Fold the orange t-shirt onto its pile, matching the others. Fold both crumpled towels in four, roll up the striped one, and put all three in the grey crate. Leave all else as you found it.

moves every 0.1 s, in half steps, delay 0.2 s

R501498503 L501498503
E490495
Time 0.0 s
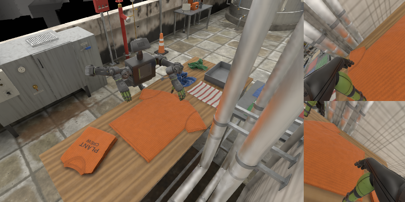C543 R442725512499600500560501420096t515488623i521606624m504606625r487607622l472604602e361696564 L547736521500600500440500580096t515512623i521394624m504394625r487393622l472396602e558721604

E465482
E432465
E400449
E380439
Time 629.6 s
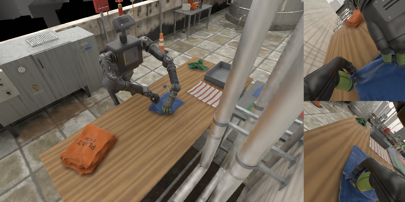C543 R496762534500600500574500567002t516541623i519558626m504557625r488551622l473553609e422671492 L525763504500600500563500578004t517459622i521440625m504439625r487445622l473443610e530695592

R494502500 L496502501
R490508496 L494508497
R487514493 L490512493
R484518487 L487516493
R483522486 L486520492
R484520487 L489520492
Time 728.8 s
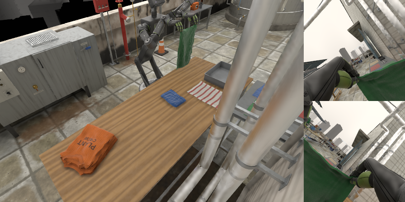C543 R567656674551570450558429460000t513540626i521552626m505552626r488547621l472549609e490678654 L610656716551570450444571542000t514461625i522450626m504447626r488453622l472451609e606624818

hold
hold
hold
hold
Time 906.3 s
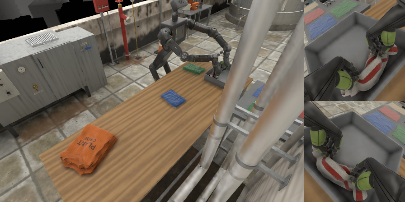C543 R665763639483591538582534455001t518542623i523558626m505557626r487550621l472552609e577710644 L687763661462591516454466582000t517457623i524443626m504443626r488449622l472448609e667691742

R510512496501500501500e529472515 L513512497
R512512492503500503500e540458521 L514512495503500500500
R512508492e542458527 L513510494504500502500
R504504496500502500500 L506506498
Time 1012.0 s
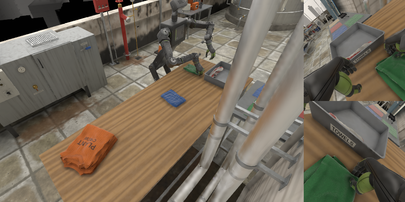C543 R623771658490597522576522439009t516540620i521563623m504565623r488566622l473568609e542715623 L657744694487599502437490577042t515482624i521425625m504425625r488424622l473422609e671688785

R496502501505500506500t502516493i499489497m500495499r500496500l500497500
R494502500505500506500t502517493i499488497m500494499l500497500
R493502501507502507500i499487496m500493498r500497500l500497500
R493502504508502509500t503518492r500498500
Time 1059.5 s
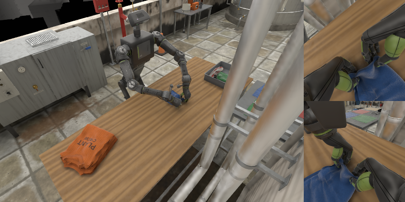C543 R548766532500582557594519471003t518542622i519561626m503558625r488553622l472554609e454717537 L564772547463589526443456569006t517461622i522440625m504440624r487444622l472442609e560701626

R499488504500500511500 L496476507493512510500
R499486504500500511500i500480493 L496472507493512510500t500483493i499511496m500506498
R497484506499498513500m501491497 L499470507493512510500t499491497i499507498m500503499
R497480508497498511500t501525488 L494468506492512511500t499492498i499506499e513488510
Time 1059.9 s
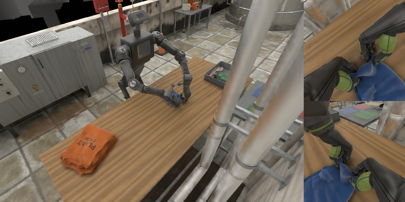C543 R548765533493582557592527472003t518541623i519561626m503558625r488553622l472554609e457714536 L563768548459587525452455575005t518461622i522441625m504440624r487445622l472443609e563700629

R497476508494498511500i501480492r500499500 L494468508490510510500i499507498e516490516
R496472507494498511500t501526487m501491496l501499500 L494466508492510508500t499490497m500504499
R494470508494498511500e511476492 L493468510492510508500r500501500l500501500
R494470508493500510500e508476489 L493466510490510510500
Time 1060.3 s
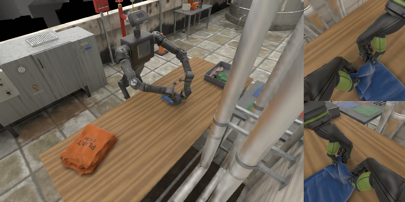C543 R547760534485583554590534472003t518541623i521560626m504558625r488552622l472554609e459710535 L562761549454586524462457582007t518462623i521440625m504440625r487445622l472443609e566699633

R493470510493500510500 L493468510492510508500
R493470510496498507500 L492468508494508506500i500508498
R490470510497498503500 L493468510496504501500
R490470510497500500500 L490468510
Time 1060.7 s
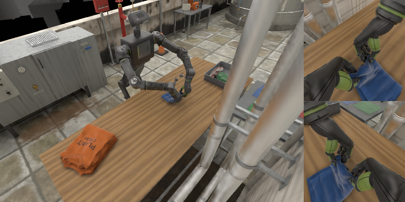C543 R546754536479584550587539471003t518541623i522560626m504558625r488552622l473553609e460706533 L561754550451585522470460587006t518462623i521440625m503440625r487445622l472444609e569698637

R490470510 L489470511497500500500t498488496i499509497m501505499
R489470511497500497500 L489470511496500499500t499485494i499510496m501505498
R489470511 L490468513497500497500t499481493i499512496m501506498r500501500
R487470513499500499500 L487468513t499483494i500511496l500501500
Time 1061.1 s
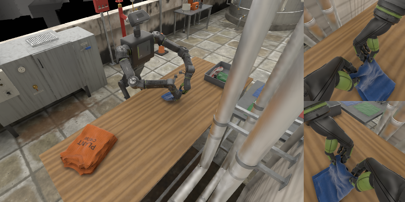C543 R544748537480586548588537470003t518541623i522560626m504558625r488552622l473553609e457705531 L559748552452585520470463588006t518462623i520440625m504441625r487445622l472444609e572696641

R487470513499500499500 L487470513499500499500t498490496i500508497m500504498
R487470513497498497500 L487472513497500497500t498489496i500509497m500505498
R487470513 L487472513497500497500r500501500
R489474511499500499500 L490476513
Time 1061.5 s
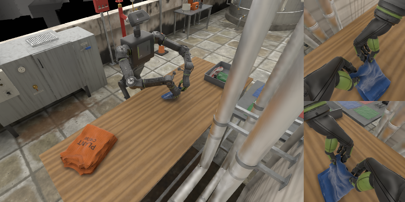C543 R542742540481587546588535469003t518541623i522560626m504558625r488552622l473553609e453704529 L556742554453587518469465588006t518461623i521440626m504441625r487446622l472445609e574694644

R492480508 L492482508499500499500t499486495i500511497
Lt498488495i500510497
L497496503t498489496i500509497
hold
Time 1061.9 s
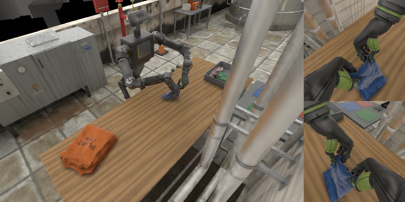C543 R540738541482587546589534469003t518541623i522560626m504558625r488552622l473553609e452703528 L555738556455587517469466589006t518461623i521440626m504441625r487447622l472445609e575693646

hold
hold
R497496503499500499500
hold
R499498501
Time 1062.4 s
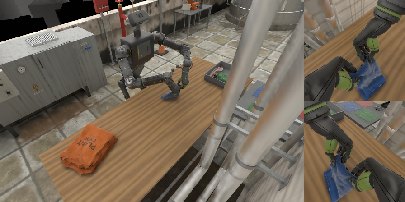C543 R540738541482587545589534469003t518541623i522560626m504558625r488552622l473553609e452703528 L555739556454587517469466589006t519461623i521440626m504441625r487447622l472445609e575693646

hold
hold
R494490506499500499500 L494490506499500499500
R487480513497500497500 L487480513496500496500
R480468520494500494500 L482466521493500493500e513482521
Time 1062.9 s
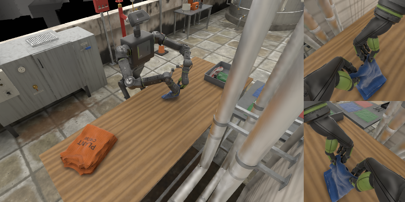C543 R540738542483588545589533469003t518541623i522560626m504558625r488552622l473553609e451703528 L554738556455587517469466589006t519461623i521440626m504441625r487447622l472445609e575693646

R476458527492500492500 L476456527492500492500t498486495i499510497
R476450530490500490500 L476452530490500490500t499483494i499512496m500506498
R480448528490500490500 L479450527490500490500t499481492i499514495m500507497
R487448521490498490500 L487450521490500490500t500478490i499516494m501508497l500501500
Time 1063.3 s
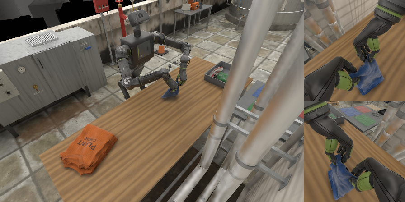C543 R536731546487591541590527467003t518541623i522560626m504558626r488552622l473553609e448703526 L551731560460591512467473590006t518461623i521440626m504441625r487447622l472445609e578690651

R493450516490498490500 L493450516490500490500t500475488i499518493m501510496
R499448510489500489500 L497448511489500489500t500479491i500515494m501508496
R501446510487500487500 L499446510487502487500t499488496i500511497m500506498
R501444510486500486500 L501446510486502486500t498490496i500510497r500501500
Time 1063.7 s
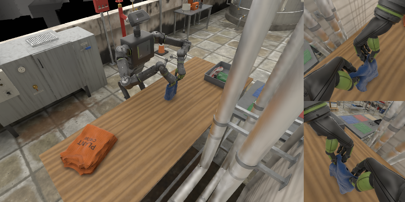C543 R534719549496595532592516465003t519541623i522560626m504558626r488552622l473553609e445699524 L549719564468595504465485592004t518460623i521440626m504441626r487447622l472446609e580685656

R503446511486500486500 L503446511486500486500t498489496
R504446513486500486500 L504446513486500486500i499511496l500501500
R506448514486500486500e508476494 L506448514486500486500
R511450511484498484500 L508450511484500487500
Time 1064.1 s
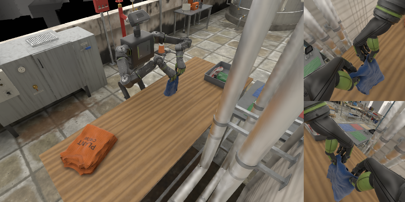C543 R535708551506597522593502464003t519542622i522561626m504558626r488552622l473553609e446695523 L550708566479598493464498593005t519460623i521440626m504441626r487448622l472446609e582680660

R516454507484498484500 L516452507484500484500e504480518
R523456503484500484500 L521456501484500484500e504478518
R528458497484500484500 L530458496486500486500e503488514
R528466494487500487500t500525488 L528466494489500489500e501492510
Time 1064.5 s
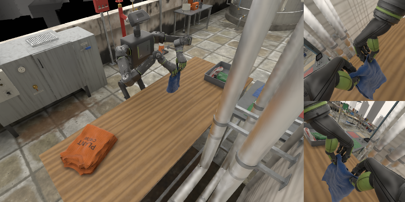C543 R539699552516598512593489465003t519542622i522561626m504558626r488552622l473553609e448691522 L553699567489598483465512593005t518460623i521440626m504441626r487448622l472447609e582677663

R523474494490500490500 L523474494490500490500
R513484496 L513484496493500493500
hold
R497496500500500497500
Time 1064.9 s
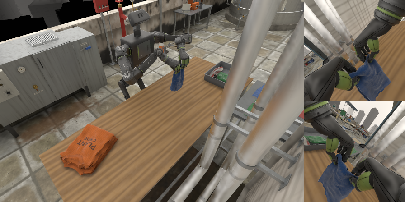C543 R545692550524597503592478467002t519543622i522562627m504558626r488552622l473553609e453687523 L560692565497597475466522591005t518460623i521439626m504440627r487448622l472447609e583675666

hold
hold
hold
hold
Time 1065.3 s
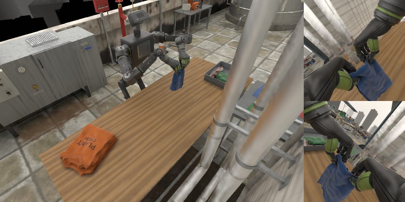C543 R545692550525597503591477467002t519543622i522562627m504558626r488552622l473553609e452688523 L560692565497597475466523591005t518460623i521439626m504440627r487448622l472447609e583675666

hold
R497498503 L496498501
hold
hold
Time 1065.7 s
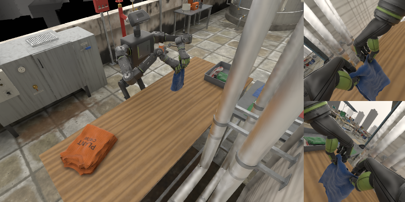C543 R545692550525597503591477467002t519543622i522562627m504558626r488552622l473553609e452688523 L560692565497597475466523591005t518460623i521439626m504440627r487448622l472447609e583675666

hold
hold
B500503500
B500508500
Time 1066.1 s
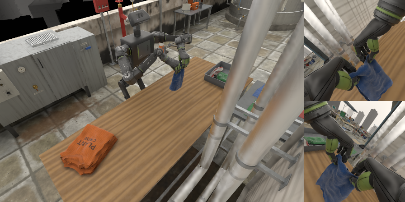C543 R545692551525597503591477467002t519543622i522562627m504558626r488552622l473553609e452688523 L560692565497597475466523591005t518460623i521439626m504440627r487448622l472447609e583675666

B501515501
R503498506499500501500 B501522502
B501528502
B501534502
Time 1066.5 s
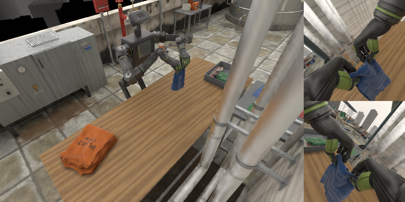C543 R549692554525597504592477467002t519543622i522562627m504558626r488552622l473553609e457688527 L563692569498597475466522591005t518460623i521439626m504440627r487448622l472447609e587675671

B502540502
B502545502
B502549503
B502553504
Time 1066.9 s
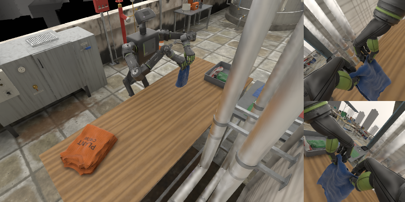C543 R563692567525597503592477468002t519543622i522562627m504558626r488552622l473553609e471687538 L577692581497597475465523591005t518460623i521439626m504440627r487448622l472447609e599675683

B502557504
B503559503
B503561504
B503563504
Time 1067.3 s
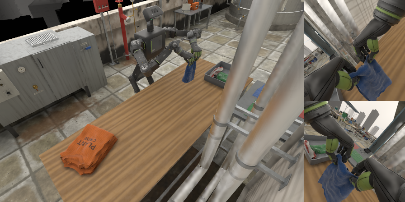C543 R579692582525597504592477468002t519543622i522562627m504558626r488552622l473553609e485688551 L593692597498597475464522591005t518460623i521439626m504440627r487448622l472447609e612675696

B502564504
B502564504
B502564504
B503563504
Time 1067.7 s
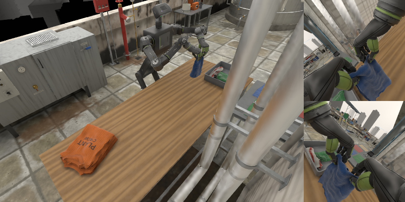C543 R600692603525597504593478470002t519543622i522562627m504558626r488552622l473553609e506688570 L614692618498597475463523590005t518460623i521439626m504440627r487448622l472447609e632675717

B503560503
B502557503
B502554503
B502550503
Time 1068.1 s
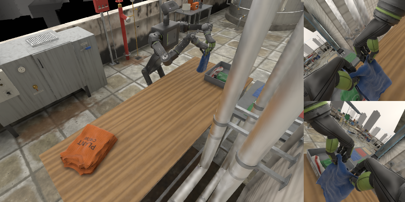C543 R623692625525597504593478471002t519543622i522562627m504558626r488552622l473553609e532687593 L637692641498597475462523590005t518460623i521439626m504440627r487448622l472447609e655675742

B502545503
B502540503
B502535502
B501529502
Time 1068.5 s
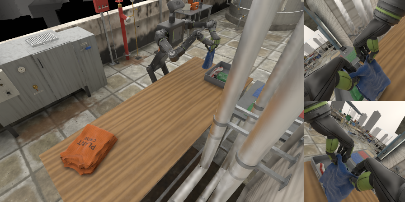C543 R638692641525597504593478472002t519543622i522562627m504558626r488552622l473553609e547688608 L652692656498597475461523589005t518460623i521439626m504440627r487448622l472447609e670675758

B501522502
B501516501
B500509500
hold
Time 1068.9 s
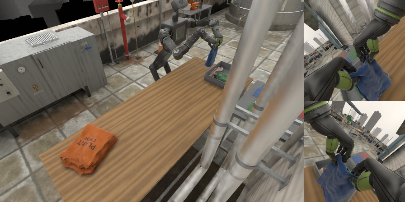C543 R646692648525597504593478472002t519543622i522562627m504558626r488552622l473553609e554688614 L659692664498597475461523589005t518460623i521439626m504440627r487448622l472447609e676675764

hold
hold
hold
hold
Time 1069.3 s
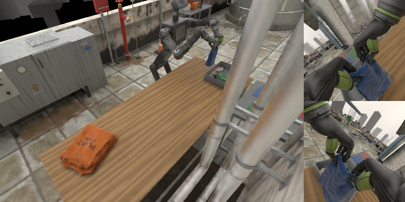C543 R646692648525597505593477472002t519543622i522562627m504558626r488552622l473553609e555688616 L659692664499597475461523589005t518460623i521439626m504440627r487448622l472447609e677675766

hold
hold
hold
hold
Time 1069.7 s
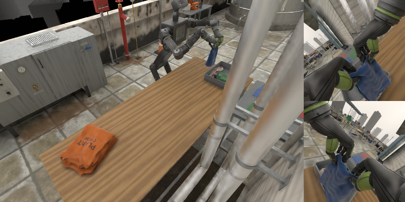C543 R646692649525597504593478472002t519543622i522562627m504558626r488552622l473553609e555688616 L660692664498597475461523589005t518460623i521439626m504440627r487448622l472447609e677675766

hold
hold
hold
hold
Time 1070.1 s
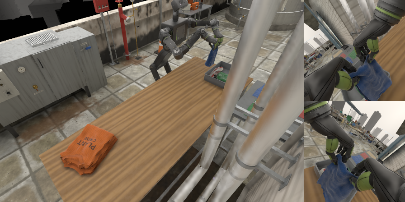C543 R646692649525597504593477472002t519543622i522562627m504558626r488552622l473553609e555687616 L660692664499597475461523589005t518460623i521439626m504440627r487448622l472447609e677675766

hold
hold
hold
hold
